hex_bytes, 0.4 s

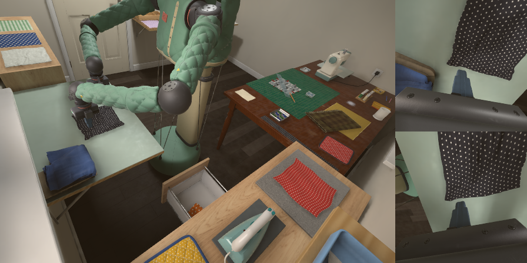R -472 778 1022, 0 100 0, -71 0 -70, 0. L -444 777 768, 0 100 0, 70 0 72, 0. Base. Camera 1663, 11 69 72, 99 -16 0

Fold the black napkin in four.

83AAC273880F7FD907FCB849AB27347F97F4931F9F800800800
